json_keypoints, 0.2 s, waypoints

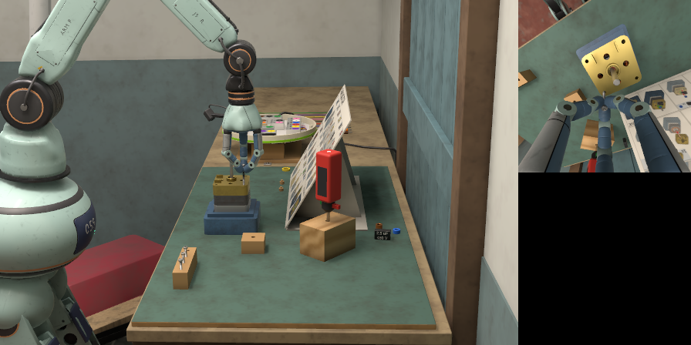R 455 29 168, 0 0 -100, 83 55 0, 0, tips 0 -9 146, 7 4 146, -7 4 146. Base. Camera 614 -1718 693, -7 95 -29, 100 6 -2
{"arm": {"points": [454.0, 29.0, 288.3, 446.0, 22.9, 168.3, 463.0, 34.1, 168.3], "thumb": [0.0, -9.0, 145.7], "index": [7.3, 3.6, 145.8], "middle": [-6.5, 3.7, 145.6]}, "base": [0.0, 0.0, 0.000]}

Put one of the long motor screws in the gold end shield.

{"arm": {"points": [453.2, 27.8, 273.3, 445.3, 21.9, 153.3, 462.0, 32.9, 153.3], "thumb": [0.0, -8.0, 144.7], "index": [5.3, 2.6, 144.8], "middle": [-5.5, 2.7, 144.6]}, "base": [0.0, 0.1, 0.000]}
